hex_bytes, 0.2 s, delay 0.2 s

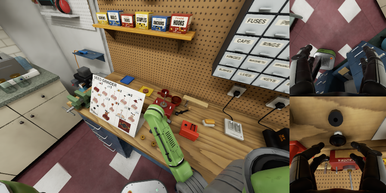R 113 588 362, 28 87 41, -83 0 56, 68, tips 18 -42 146, 18 42 147, -18 42 147, -18 -42 147. L -677 539 -1, 0 100 0, -25 0 97, 126, tips 18 74 147, 18 -74 147, -18 -74 147, -18 74 147. Base. Head -6 44. Camera 637, 0 70 71, 100 0 0

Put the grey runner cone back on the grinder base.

7FA7FA889800800800760800800800800800800800800800800800800800800800800800800000800800800800800800800800800800800800800800800800800
